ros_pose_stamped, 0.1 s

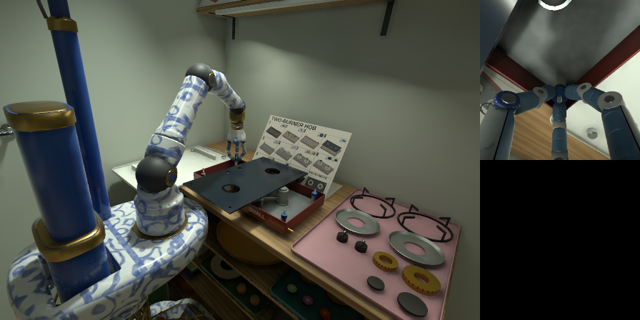R 566 181 79, 3 0 -100, -20 98 0, 15, tips 0 -16 146, 14 8 146, -13 7 146. Base. Camera -229 -592 527, 67 63 -38, 70 -72 4
pose: {position: {x: 0.5657, y: 0.1808, z: 0.0787}, orientation: {x: -0.102, y: 0.995, z: -0.001, w: 0.014}}
gripper: {position: 0.0148}
thumb: {thumb_x: 0.0000, thumb_y: -0.0156, thumb_z: 0.1460}
index: {index_x: 0.0135, index_y: 0.0078, index_z: 0.1457}
middle: {middle_x: -0.0134, middle_y: 0.0069, middle_z: 0.1457}
base: {forward: 0.0000, left: 0.0000, turn_left: 0.000}

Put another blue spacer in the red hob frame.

pose: {position: {x: 0.5658, y: 0.1809, z: 0.0734}, orientation: {x: -0.102, y: 0.995, z: -0.001, w: 0.014}}
gripper: {position: 0.0002}
thumb: {thumb_x: 0.0000, thumb_y: -0.0106, thumb_z: 0.1439}
index: {index_x: 0.0075, index_y: 0.0028, index_z: 0.1427}
middle: {middle_x: -0.0070, middle_y: 0.0034, middle_z: 0.1427}
